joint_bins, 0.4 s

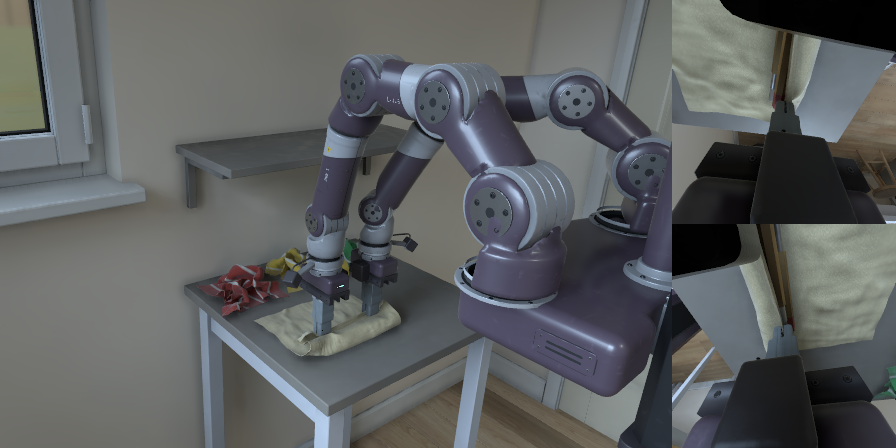R joints -31 52 32 68 0 29 -58, 444 38 829, -1 0 -100, 100 -3 -1, 2. L joints -3 45 33 86 -1 16 -89, 442 171 832, -1 0 -100, -100 4 1, 1. Torso joints 771. Base. Camera -284 803 1407, 70 -63 -35, -66 -75 5

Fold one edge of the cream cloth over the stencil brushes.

130 132 125 124 128 132 127 15 128 132 124 122 128 134 128 0 128 128 128 128
